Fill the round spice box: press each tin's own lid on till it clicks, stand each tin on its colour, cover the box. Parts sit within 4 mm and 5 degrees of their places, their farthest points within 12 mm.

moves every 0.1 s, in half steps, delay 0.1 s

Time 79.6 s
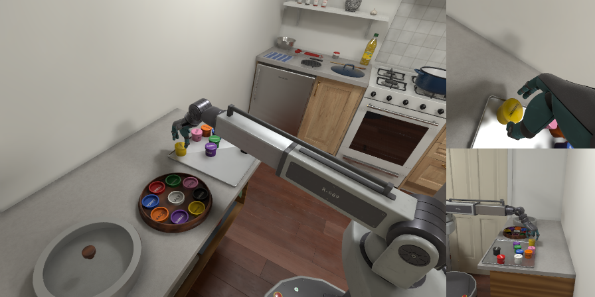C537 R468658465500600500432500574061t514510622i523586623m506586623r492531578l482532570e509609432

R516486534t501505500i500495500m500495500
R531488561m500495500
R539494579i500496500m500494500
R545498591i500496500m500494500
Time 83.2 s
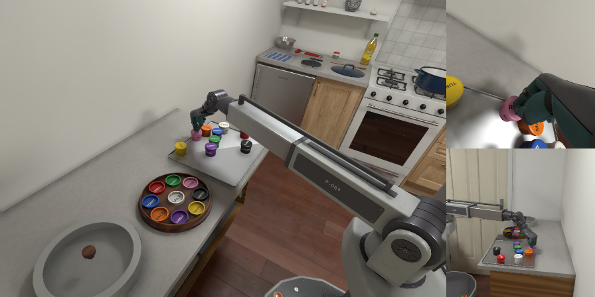C537 R483659495501600500432500573000t515544621i523551620m506550622r492529570l484530561e521610459

R526478523r500499496
R538486539r500499496l500501498
R544496546r500500496
R537504540l500501499
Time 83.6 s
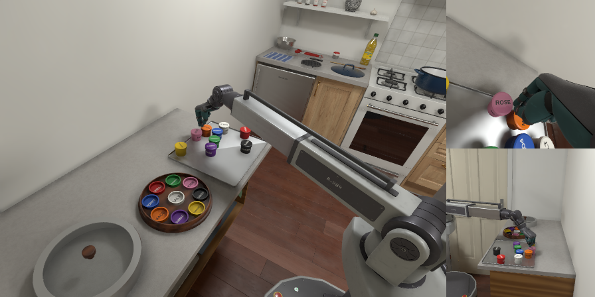C537 R490655502500600500432500573000t515544621i523551620m506550622r492528566l484531557e528607465

R525510526
R510510513t501508497i500498499m500496498r500500496l500500497
R504506503t500502499i501502500m500500499r500500497l500500499
R500502500t500502499r499501499l500500503
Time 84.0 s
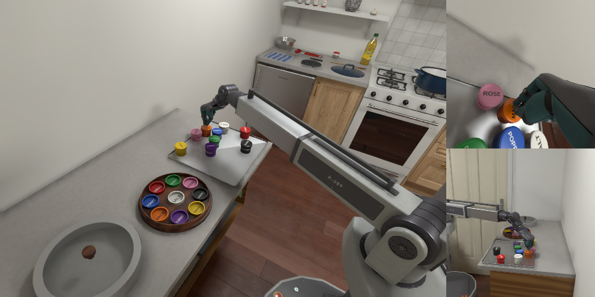C537 R494657506500600500432500573000t515544621i524552620m506550623r492528563l483531555e531609468

Ri500501500m499499499r499501503l500500506
Rr499501504l500500507
Rr500501503
R497504499r500501502l501500504
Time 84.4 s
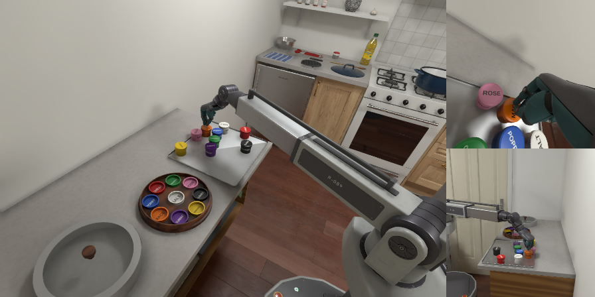C537 R494657506500600501432500573000t515544621i524554621m505551622r492529569l483531561e531609468

R497512499i499499500
R499518498
R501524497t500500501i500507502m501500501r499502508l499502509
R501526497i500504501
